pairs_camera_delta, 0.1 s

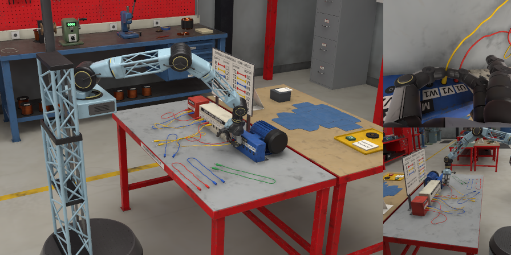R 235 92 2891, -11 74 66, -53 -61 59, 0, tips 0 -14 158, 30 97 176, 0 7 160, -30 95 176. Camera 1222, 0 -93 -38

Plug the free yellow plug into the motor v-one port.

position x=+2 y=-2 z=-1 rotation rx=+0.1 ry=+0.0 rz=-0.3 thumb thumb_x=+0 thumb_y=+8 thumb_z=-5 index index_x=+0 index_y=+0 index_z=+0 middle middle_x=+0 middle_y=-12 middle_z=-7 ring ring_x=+0 ring_y=+0 ring_z=+0
